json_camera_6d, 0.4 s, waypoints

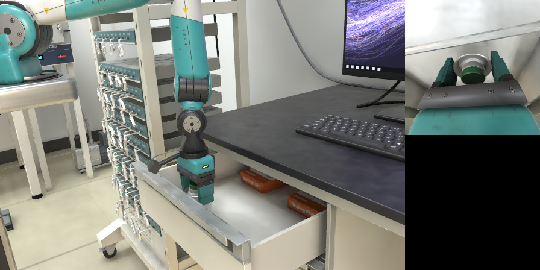R -12 143 893, 8 95 31, -53 -22 82, 67. Camera 1093, -8 -95 -31
{"arm": {"position": [-0.012, 0.143, 0.893], "rotation": [-0.843, 0.227, -0.487, -0.532, -0.223, 0.817], "gripper": 0.067}}

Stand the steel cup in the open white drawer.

{"arm": {"position": [-0.012, 0.147, 0.894], "rotation": [-0.843, 0.228, -0.487, -0.532, -0.223, 0.817], "gripper": 0.079}}
